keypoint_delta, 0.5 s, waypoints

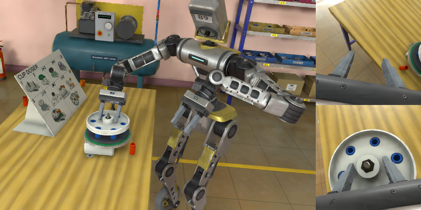R -153 624 1112, -10 76 -64, -99 0 15, 60. L 130 519 919, -53 74 -41, -61 0 79, 60. Base. Camera 761, 4 44 90, 100 -9 0

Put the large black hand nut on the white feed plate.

R502480500500500499500500500 B500500500
